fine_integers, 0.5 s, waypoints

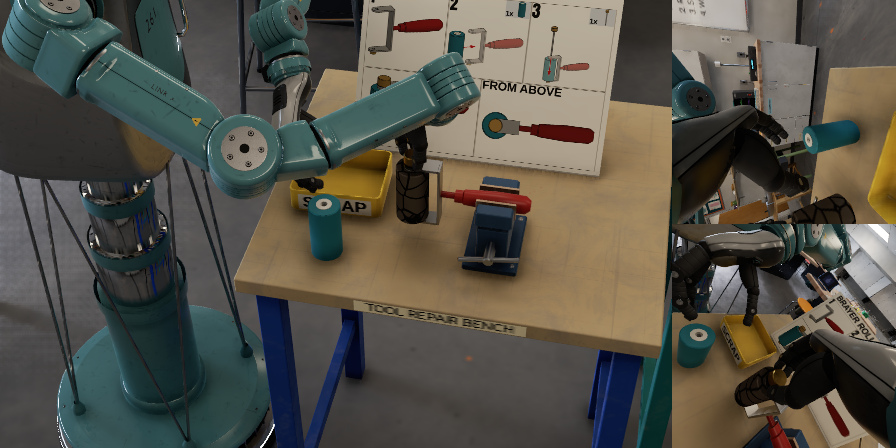R 511 -159 169, 1 -1 -100, -29 96 -1, 23, tips 16 28 124, 24 67 125, 6 65 126. L 378 -164 152, 63 -29 -72, 42 91 0, 66, tips 15 -7 125, 21 -87 126, 4 -88 125. Base. Camera 494 -1429 1245, -6 72 -69, 100 4 -5
51089,-15861,16869,-4569,31006,-114,2331,1576,2762,12418,2433,6659,12528,650,6527,12558,37791,-16370,15174,5176,23257,-2094,6565,1519,-675,12484,2107,-8699,12575,419,-8781,12531,0,0,0

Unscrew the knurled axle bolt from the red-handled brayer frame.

51048,-15784,17074,12680,28714,-19,3471,1573,2194,12419,2331,7132,12532,649,7175,12455,37807,-16355,15187,5173,23255,-2092,6595,1535,-642,12484,2105,-8717,12574,417,-8848,12528,8,-11,-1
